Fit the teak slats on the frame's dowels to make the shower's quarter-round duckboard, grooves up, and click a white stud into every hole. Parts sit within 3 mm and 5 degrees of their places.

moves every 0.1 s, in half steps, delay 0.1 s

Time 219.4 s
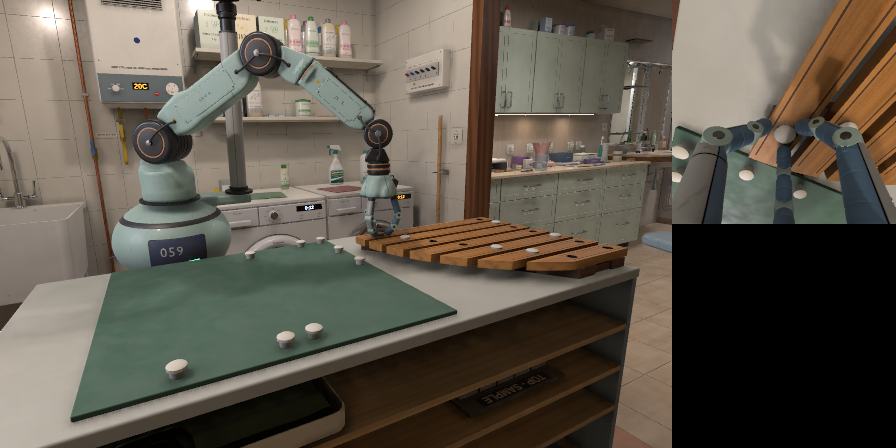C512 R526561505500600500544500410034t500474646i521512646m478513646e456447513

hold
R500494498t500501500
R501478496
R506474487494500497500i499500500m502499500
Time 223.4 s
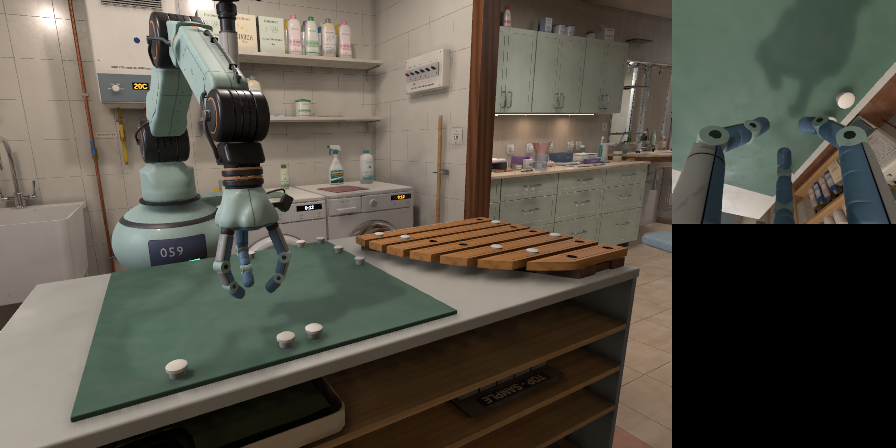C512 R464554391501600496544496410039t500472647i524514647m476514647e422451459

R445506406
R445516408
R452526421
R464526439500500500500
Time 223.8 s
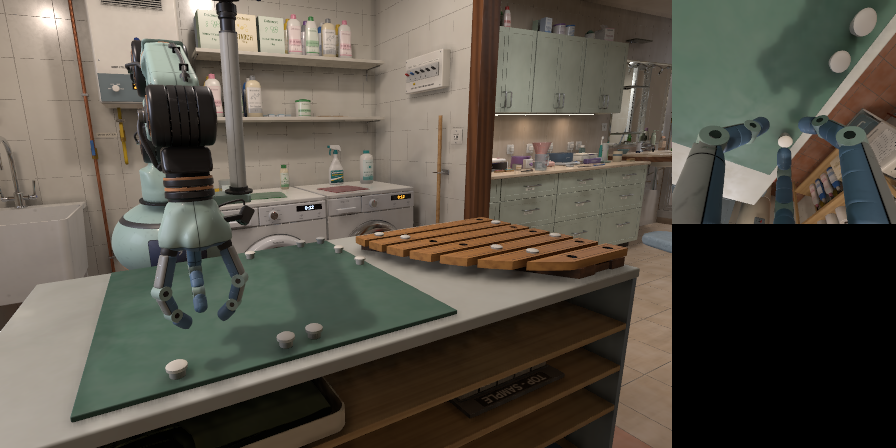C512 R450557369501600497544497410039t500472647i524514647m476514647e415472446

R480520462
R492510485
hold
hold
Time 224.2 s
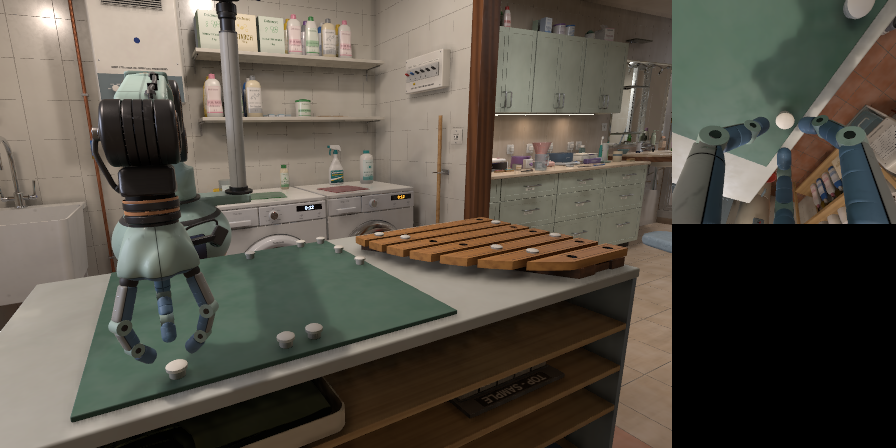C512 R446560362501600497544497410039t500472647i524514647m476514647e413482443

hold
hold
R504516501502500500500
R506534501506500503500
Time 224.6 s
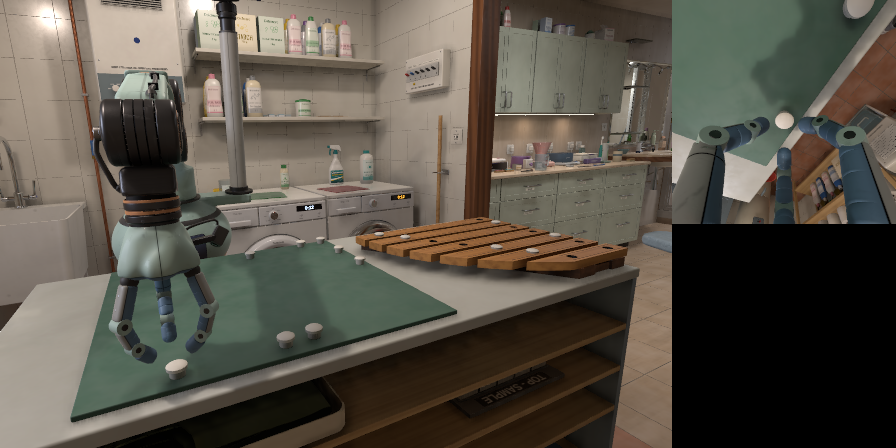C512 R447560362501600497544497410039t500472647i524514647m476514647e414484443

R506538501
R502530500
R500514500
hold
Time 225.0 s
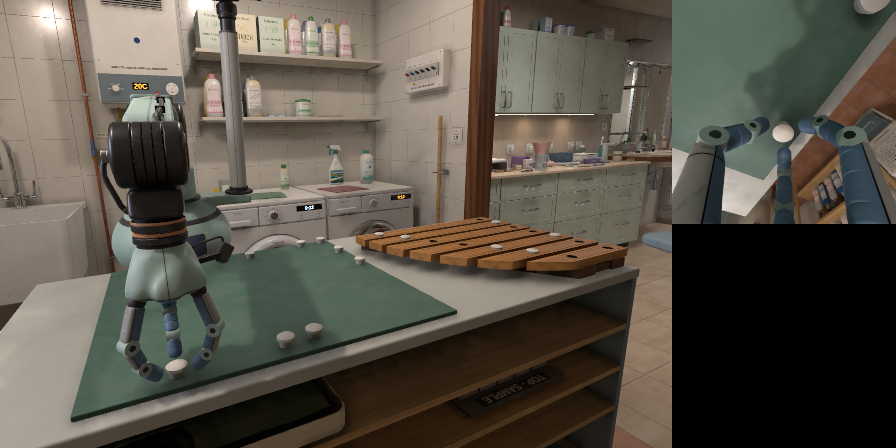C512 R447567362500600499544499410039t500472647i524514647m476514647e414494442

hold
Rt500505500i496497500m504497500
R500502500
Rt500505500i496497500m504497500
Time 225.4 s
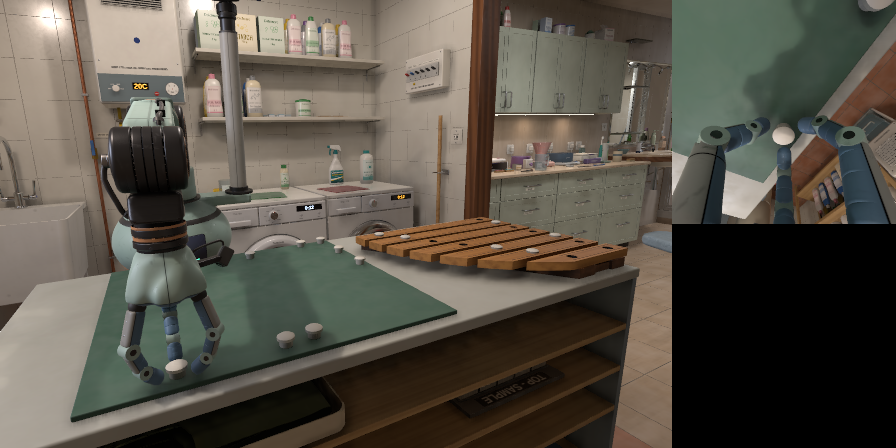C512 R447568362500600499544499410035t500475647i522513647m478513647e414494442

Rt500505500i495498500m504497500
Rt500505500i495498500m504498500
Rt500505500i495498500m504498500
Rt500505500i495497500m505498500
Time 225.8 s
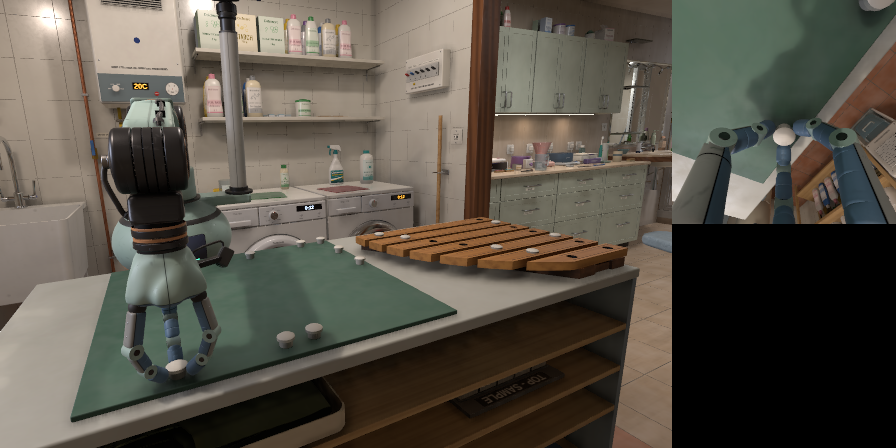C512 R447568362500600499544499410024t500481647i517510647m482510647e414494442

Rt500504498i495497497m505497497
Rt500509495i488493493m512493493
Rt500514492i482489488m518489488
Rt500515492i481489489m519489489
Rt500514493i482490490
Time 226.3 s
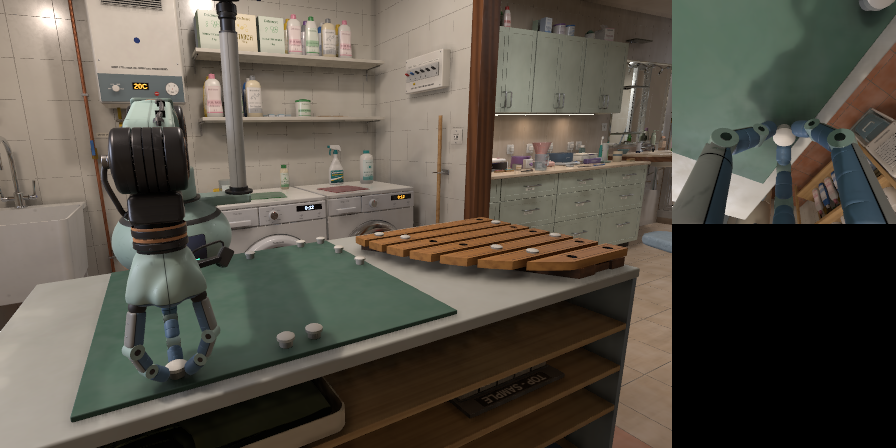C512 R447568362500600499544499410020t500483646i516509646m484509646e414494442

Rm518490490
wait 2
R500476500
R504452503
R512434514
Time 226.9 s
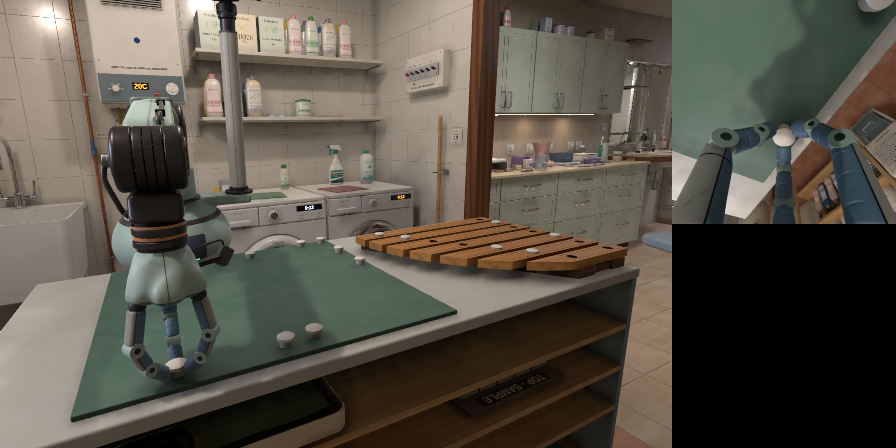C512 R448564362500600499544499410020t500483646i516509646m484509646e414490443

R526428529
R545442548
R562468565
R569488572
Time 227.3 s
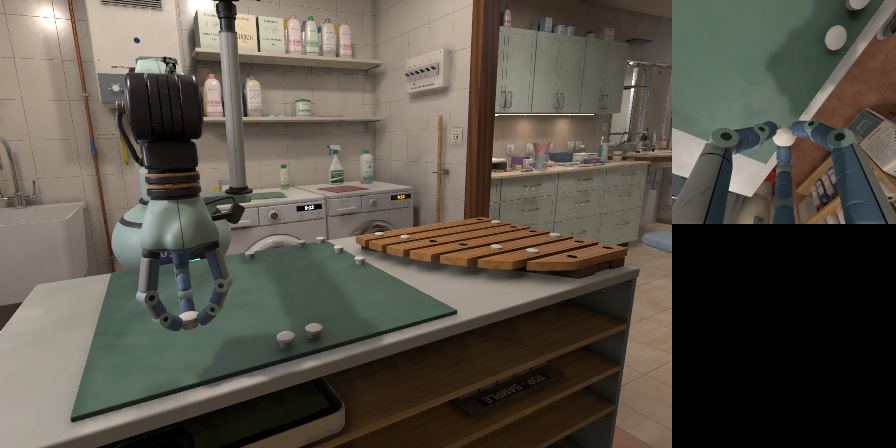C512 R453552368500600499544499410020t500483646i516509646m484509646e417474446

R573496575
R572500577
R572500577
R574500577
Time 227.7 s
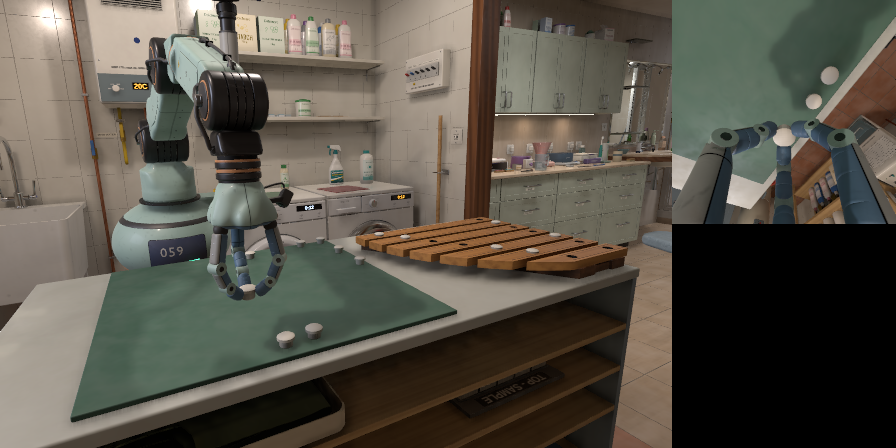C512 R470551386499600499544499410020t500483646i516509646m484509646e426460457

R574500577502502498500
R574500577
R574500577502500500500
R574500577
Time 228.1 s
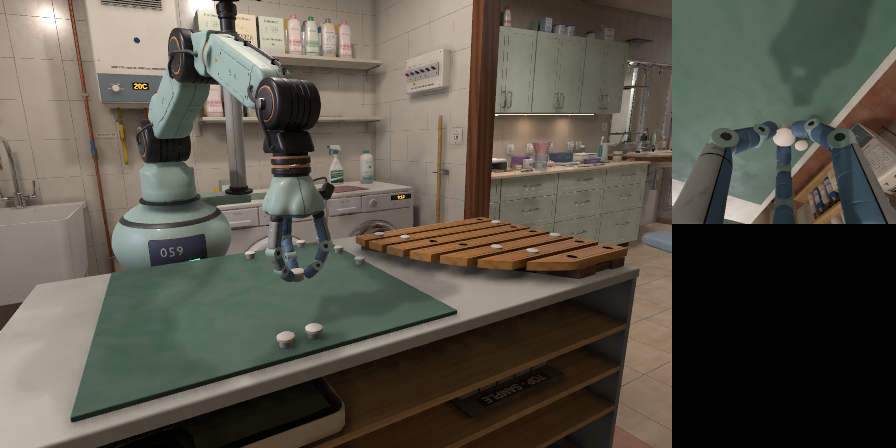C512 R484551401500600499543499410020t500483646i516509646m484509646e432456463

R574500577
R573500575
R573500575
R574502577
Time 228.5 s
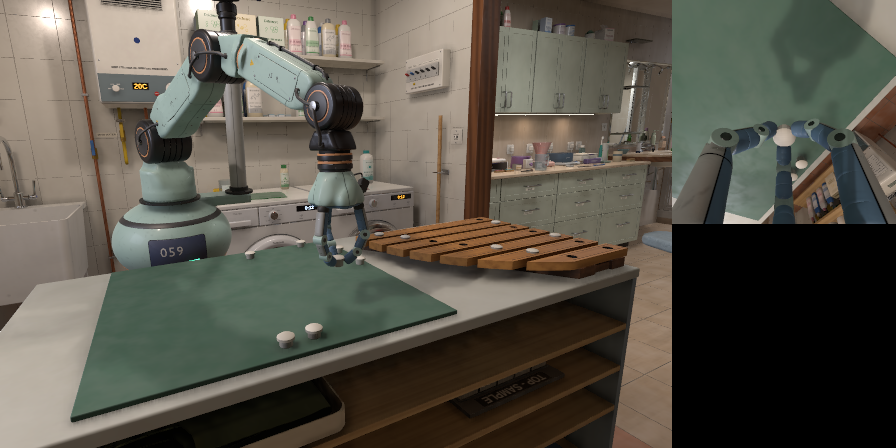C512 R503551420499600499543500410020t500483646i516509646m484509646e442456474

R572500577
R570500577
R572500577
R573502575502500498500
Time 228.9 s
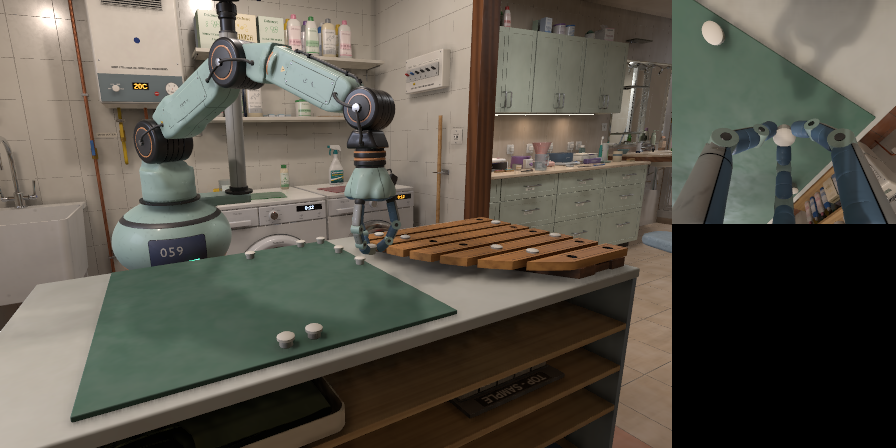C512 R518551436499600499543500410020t500483646i516509646m484509646e450459482

R574504577
R571508575
R567512570
R555516558
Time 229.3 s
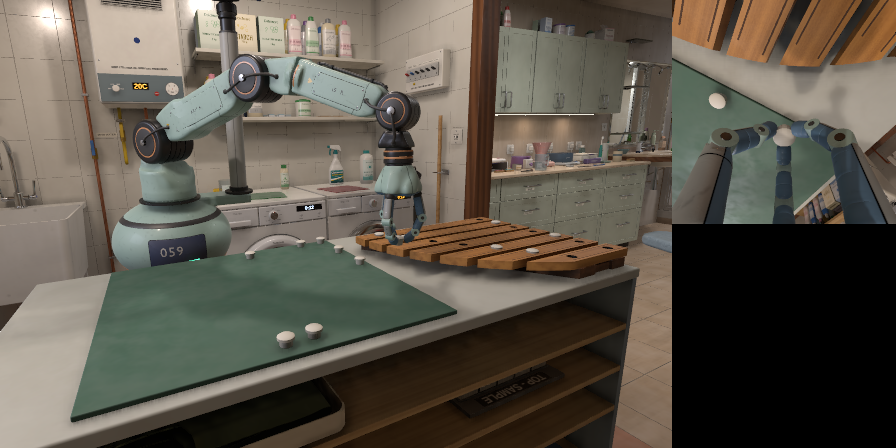C512 R534552453499600500543500410020t500483646i516509646m484509646e459469490

R538516539
R519508519i482491490m517489490
hold
R500500500
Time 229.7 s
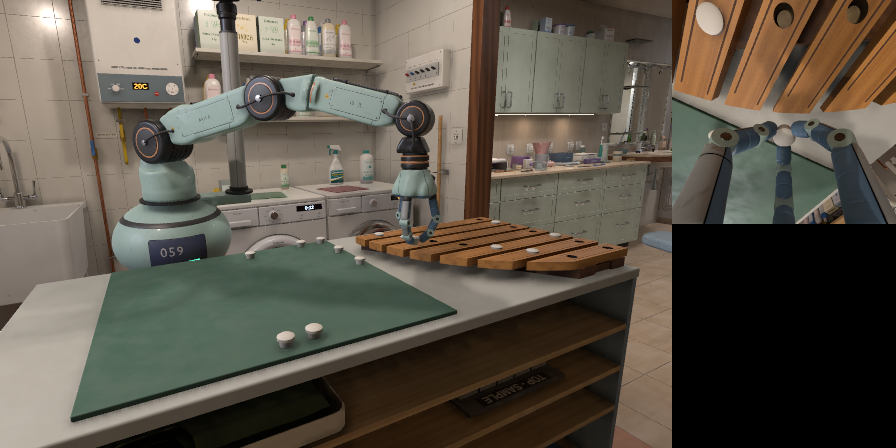C512 R541554460499600500543500410020t500483646i515509646m484509646e462475493

hold
hold
B500503500
B500509500
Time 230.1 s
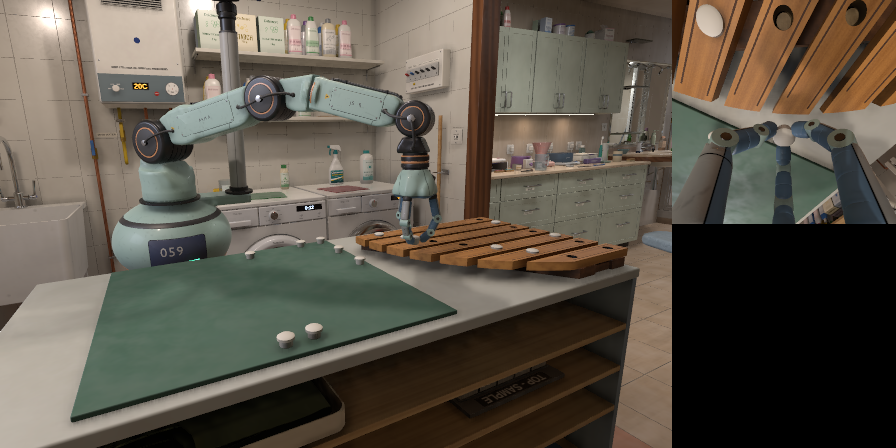C512 R541554460500600500543500410020t500483646i515509646m483509646e462475493

B501516500
B501523500
B501528500
B501532500
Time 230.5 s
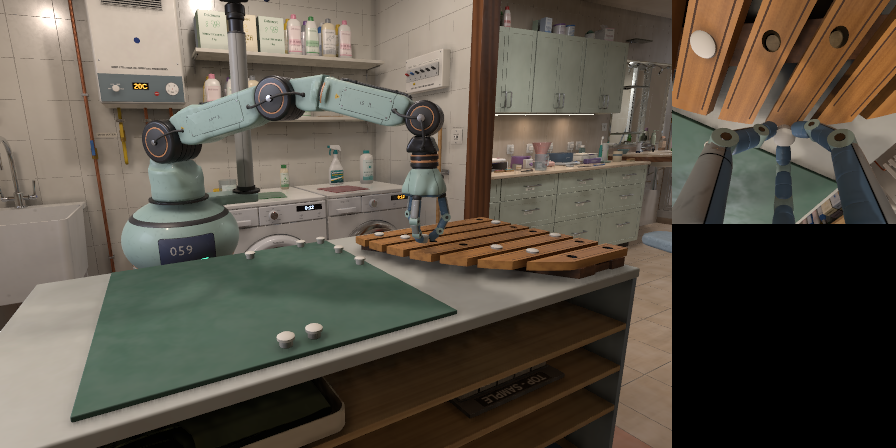C512 R548554463500600500543500410020t500483646i515509646m483509646e468475495

B501533500
B501534500
B501534500
B501532500
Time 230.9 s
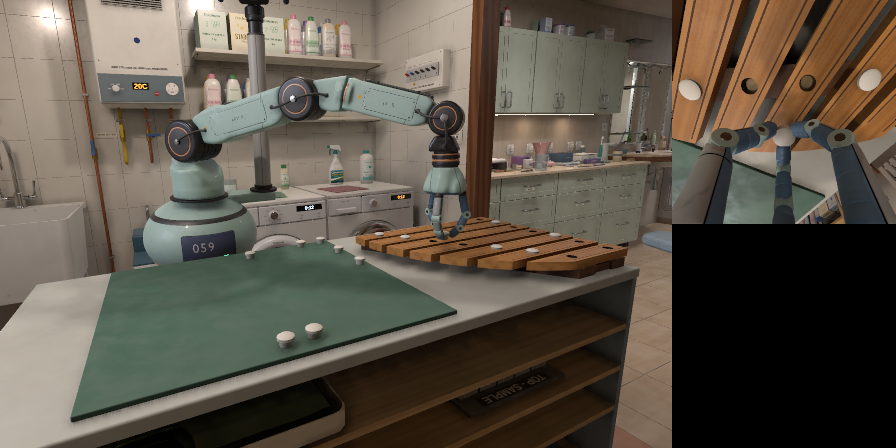C512 R563554470500600500543500410020t500483646i515509646m483509646e484475502

B500527500
B500523500
B501517500
B501511500
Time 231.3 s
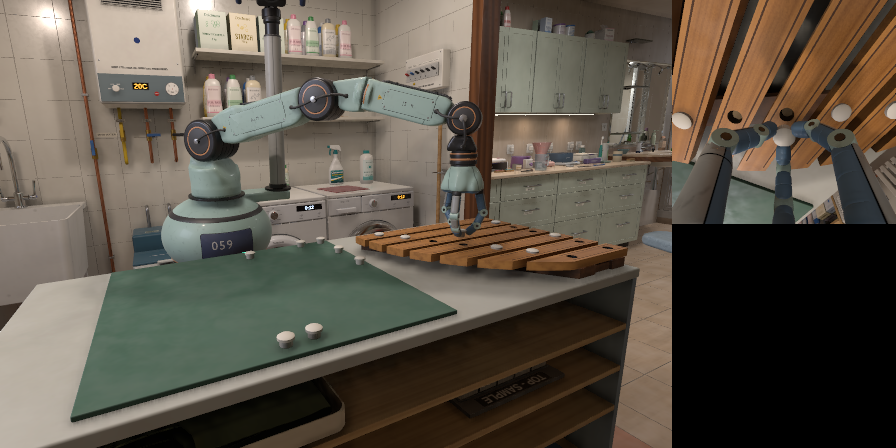C512 R573555475500600500543500410020t500483646i515509646m483509646e494475507

hold
hold
Rm518490490
hold
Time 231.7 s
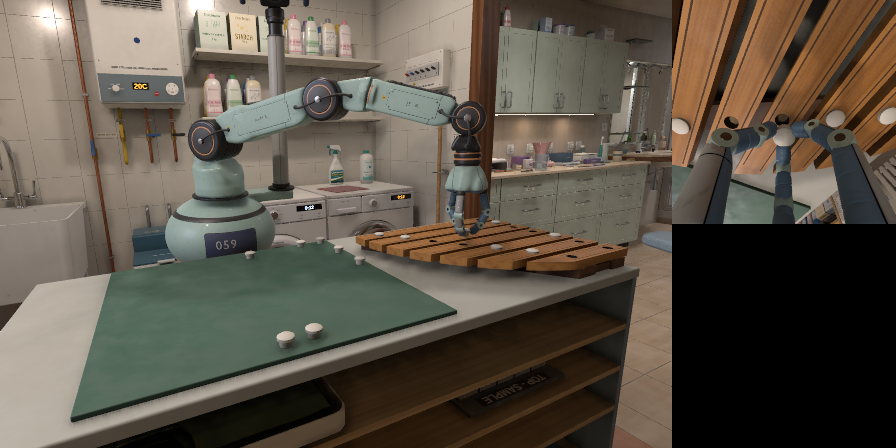C512 R573554475500600500543500410020t500483646i515509646m483509646e495475507

hold
R500512502
R499522506
R499524506
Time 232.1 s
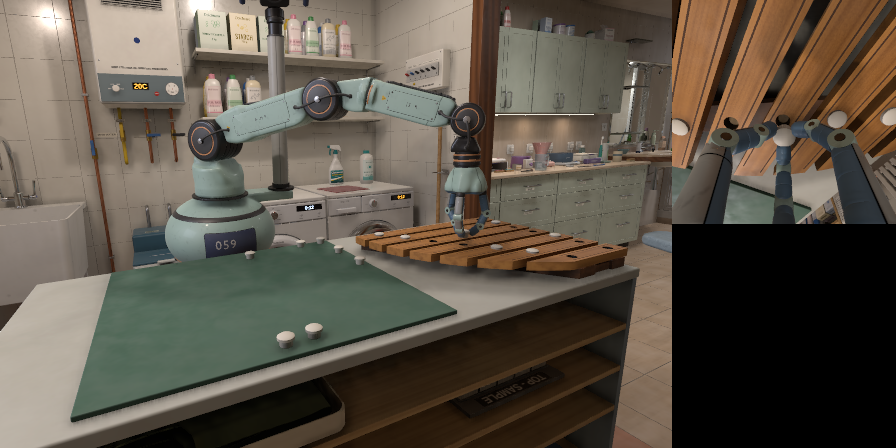C512 R573557475500600500543500410020t500483646i515509646m484509646e495475507

R499520504
R500516502
R500514500
hold
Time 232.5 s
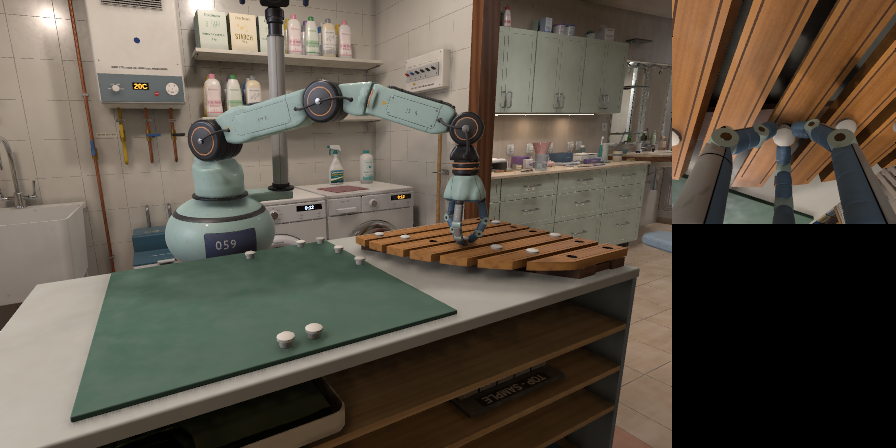C512 R573560476500600500543500410020t500483646i515509646m484509646e495476507

hold
hold
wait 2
Rt500507497i491495496m510495496
Rt500499500i499500500m501500500
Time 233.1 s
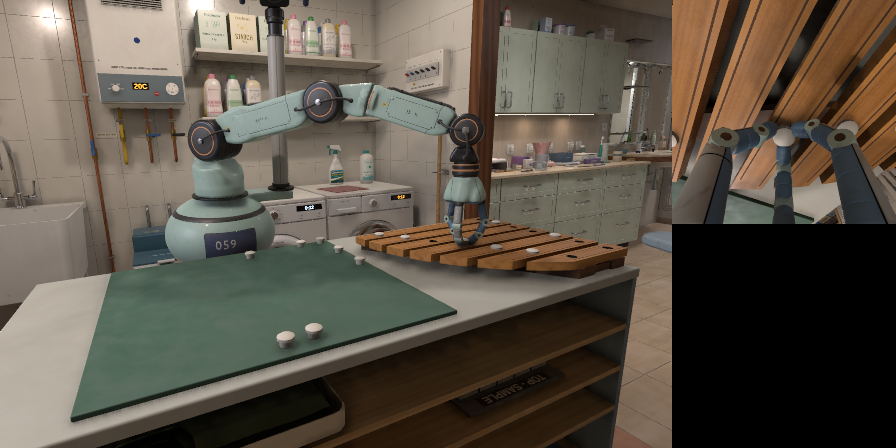C512 R573561476500600500543500410020t500483646i515509646m483509646e495477507

Rt500498500i502501500m498501500
Rt500496500i503502500m497502500
Ri503502499m497502499
hold
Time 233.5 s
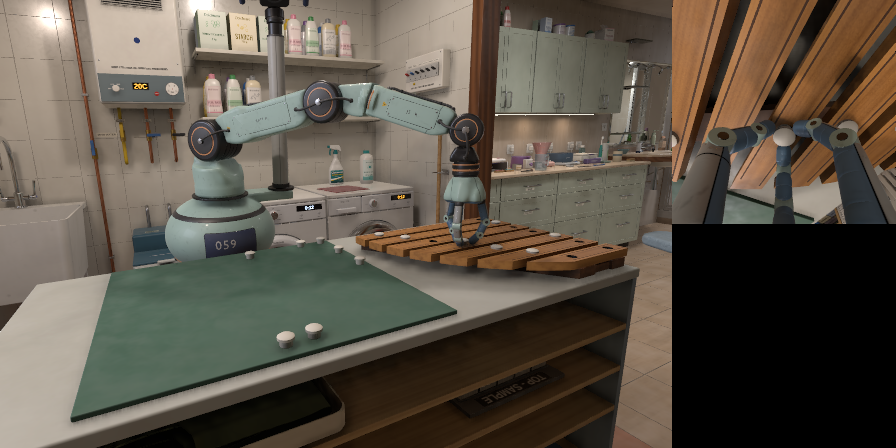C512 R573561476500600500543500410026t500479646i518511646m481511646e495476507

Rt500498500i502501500m499501500
Rt500498500
Ri502500501m499500501
hold
R500492500t500499500
R500476498498500500500
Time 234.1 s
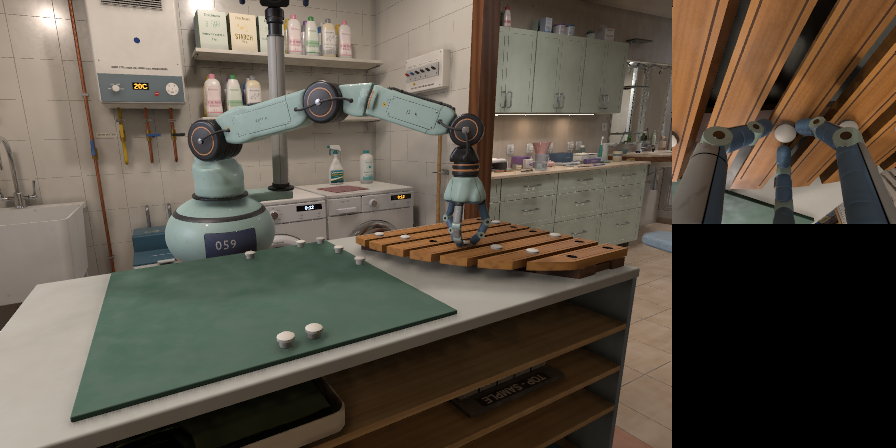C512 R573561476500600500543500410032t500476646i521512647m479512647e495476507

R506474487494500497500
R515488474487500494500
R515508472487500494500m500501500
R509524483492500497500
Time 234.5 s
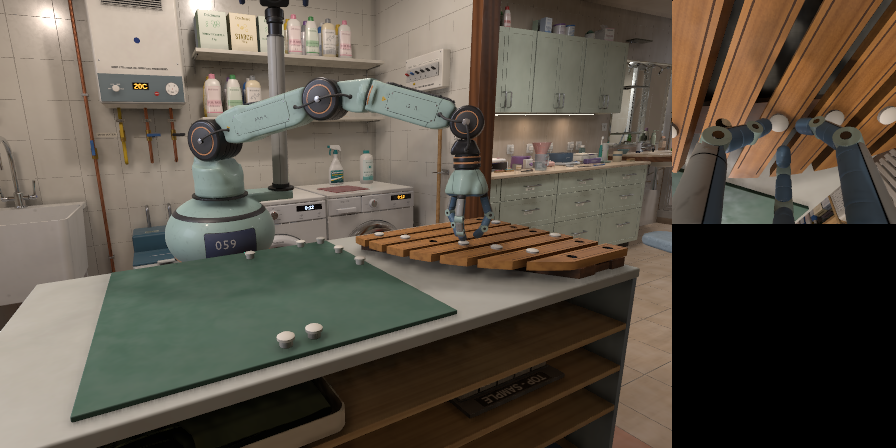C512 R575557472503600494543493410033t500476646i521512647m479512647e495475507

R503532492496500499500
R500536498t500499501
R503540496
R503538494
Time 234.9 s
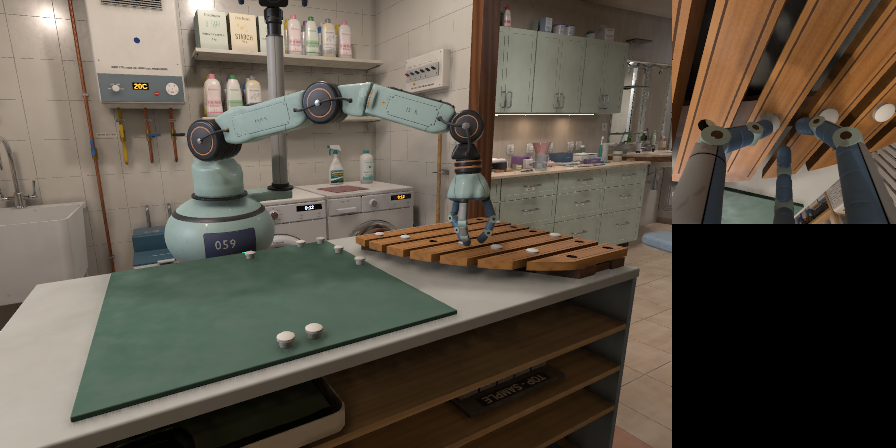C512 R576560472504600492543491410031t500479644i521512647m479513647e495478507

Rt500495504
Rt500495505
Rt500494506
R504522490t500489506i503502500m498501500
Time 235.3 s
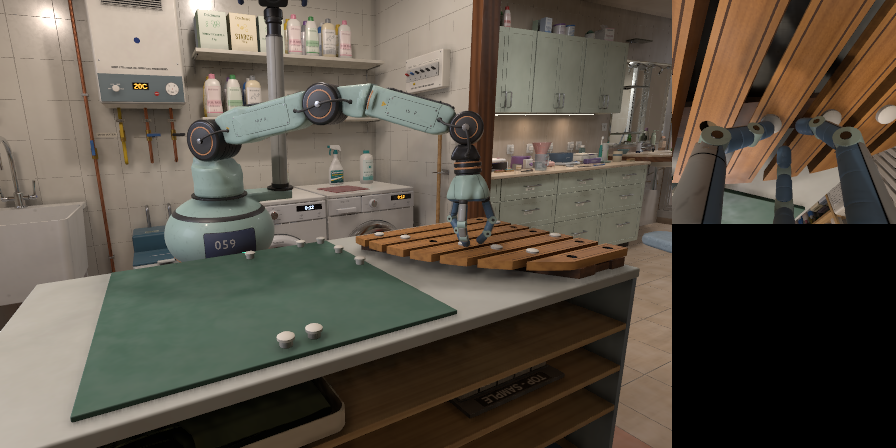C512 R575560472503600493543492410031t500479644i521512647m479513647e495478507

R504500490t500488506
R490484478t500487505m498501500
R462474459498498500500t500489503
R439472439500494500500t500496500
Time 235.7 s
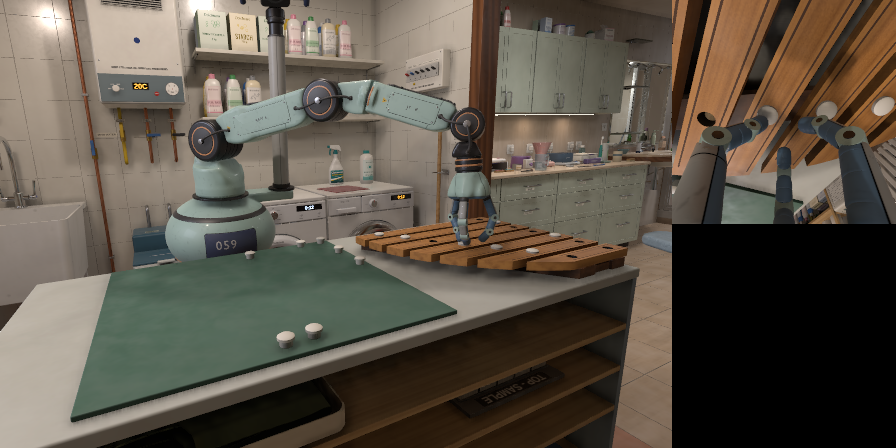C512 R574557468503600492544492410041t500468650i524513647m477514647e494475506

R427484427500494500500t500504498
R422496422500494502500t500506497
R420500422502494502500
R422500422502494502500
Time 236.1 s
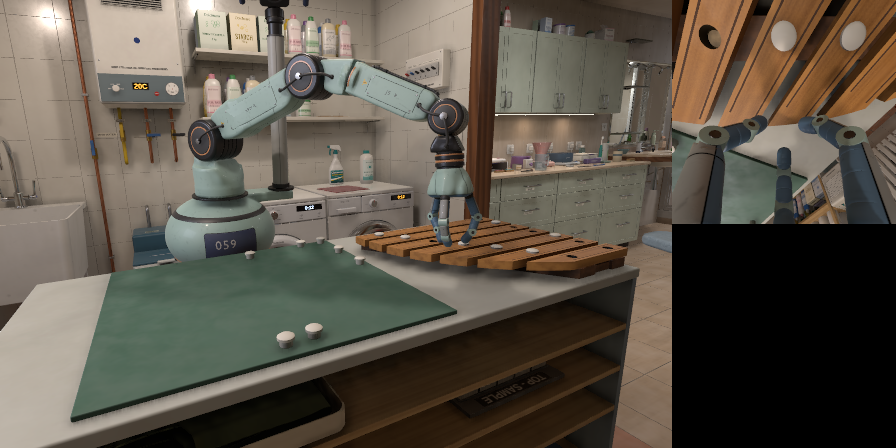C512 R558554453503600493548492412040t500471648i524514647m477514647e486463499

R422500422502494502500
R420500422502494502500t500501500
R422500422502494502500
R420500420502494502500
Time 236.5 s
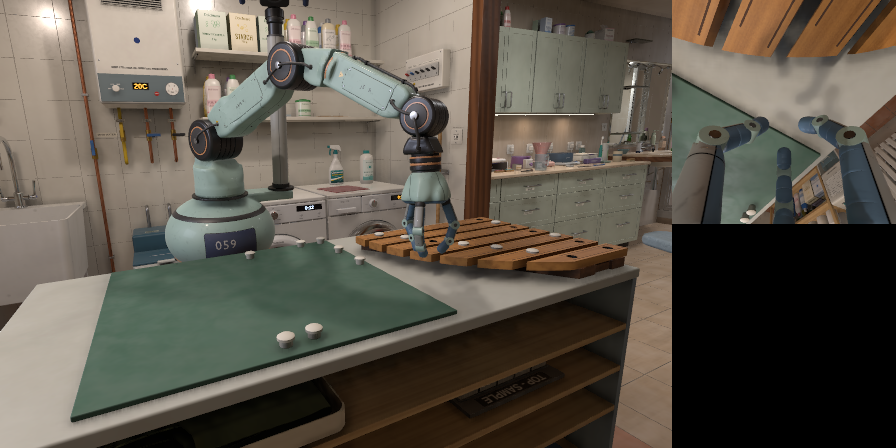C512 R541554436502600495552494415039t500472647i524514647m477514647e477458490

R422500424502496502500
R422502422502496502500
R422500422502494502500
R420500422502494502500
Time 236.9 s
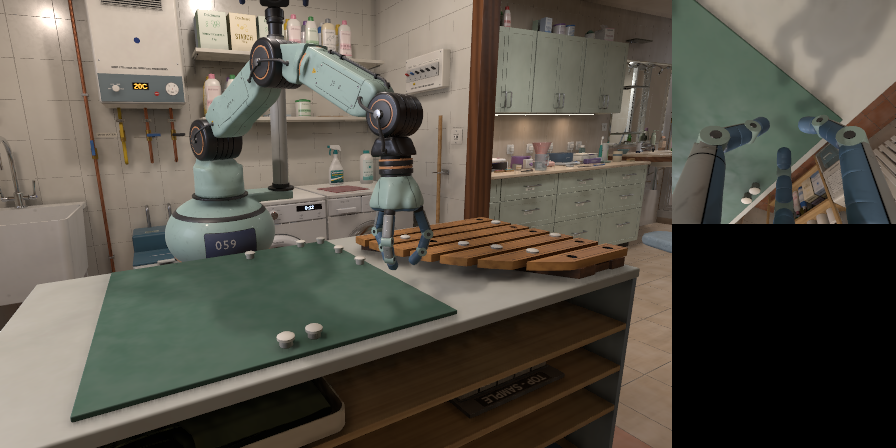C512 R524554419501600497555496417039t500473647i524514647m477514647e469458481

R422500422502494500500
R422500422502494500500
R422502424502494502500
R422508424502494502500
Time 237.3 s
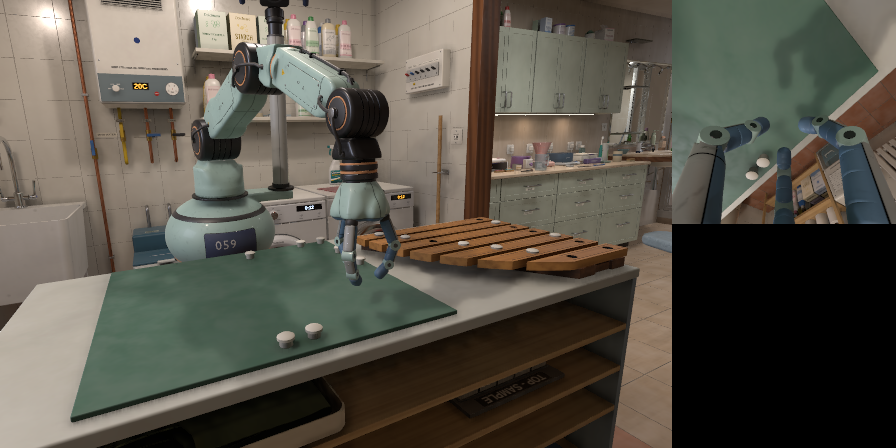C512 R506554402501600499559498419039t500473647i524514647m477514647e460462472

R425518427502494502500
R434524434
R449526451500496500500
R472520473
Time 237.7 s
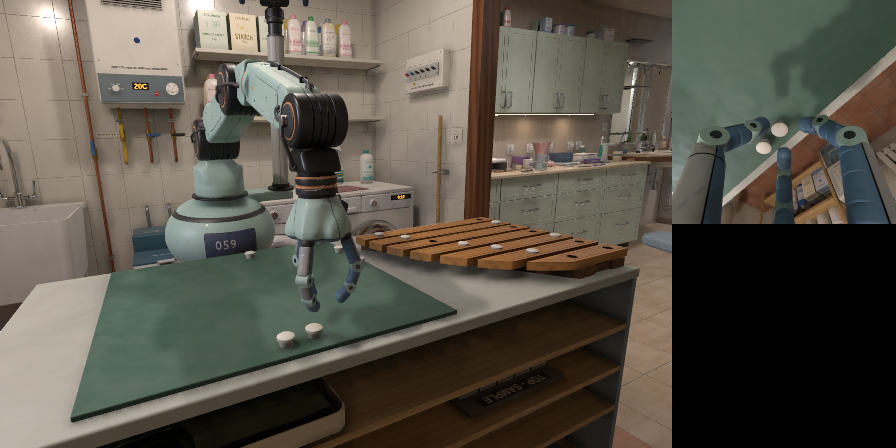C512 R491558387500600500562500421039t500473647i524514647m477514647e453473463

R488510488
R498502498500500502500
hold
hold
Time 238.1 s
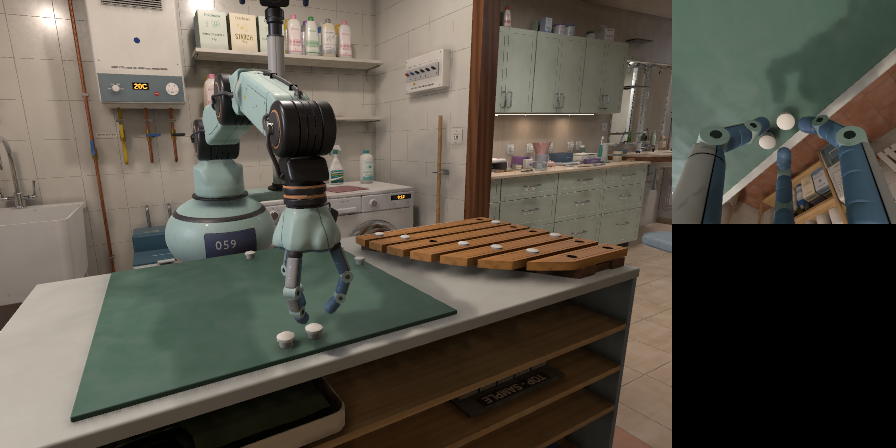C512 R489560385500600500563500422039t500473647i524514647m477514647e451478461

hold
R504518501
R506536501
R504540501
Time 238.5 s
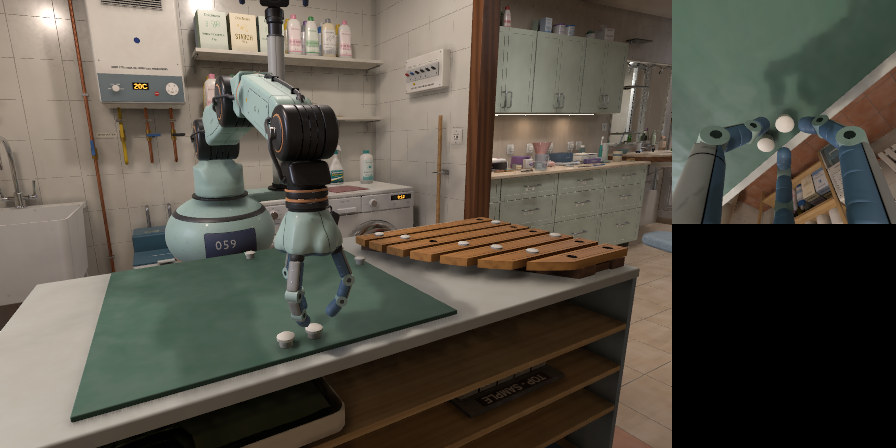C512 R489562385500600500563500422039t500473647i524514647m477514647e451479461

R500530498
R500516498
R500506500
hold
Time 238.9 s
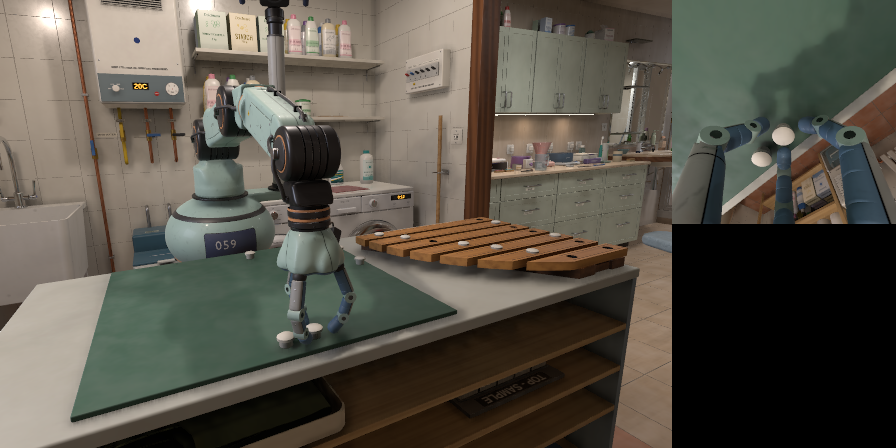C512 R489568385500600500563500422039t500473647i524514647m477514647e452484460

hold
Rt500506500i495498500m505497500
hold
Rt500506500i495497500
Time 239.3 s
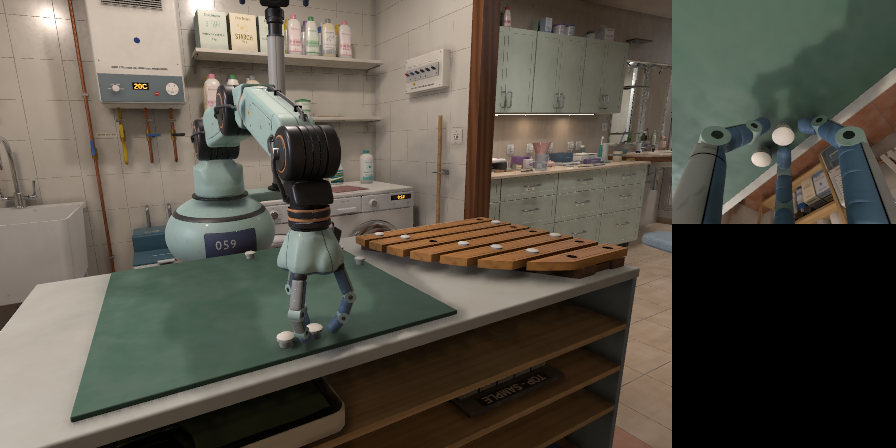C512 R489568385500600500563500422034t500475647i522513647m478513647e452484460

Rt500506500i495497500m505497500
Rt500506500i496497500m505497500
Rt500506500i495497500m505497500
Rt500502499i499499499m502499499
